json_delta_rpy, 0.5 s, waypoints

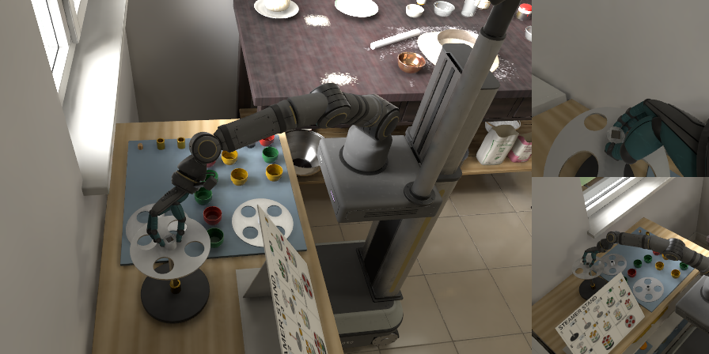R 634 347 224, -9 56 -82, 99 15 0, 22, tips 12 22 104, 17 57 105, 3 57 106. Base. Camera 581 995 1095, -15 -68 -72, -99 14 8

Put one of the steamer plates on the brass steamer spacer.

{"arm": {"position": {"x": -0.6, "y": -0.8, "z": -100.8}, "rotation": {"roll": 0.1, "pitch": 0.0, "yaw": 0.0}, "grip": 0.10, "thumb": {"thumb_x": 1.5, "thumb_y": 12.1, "thumb_z": -3.0}, "index": {"index_x": -0.4, "index_y": -8.6, "index_z": -2.2}, "middle": {"middle_x": 0.2, "middle_y": -3.2, "middle_z": -0.9}}}
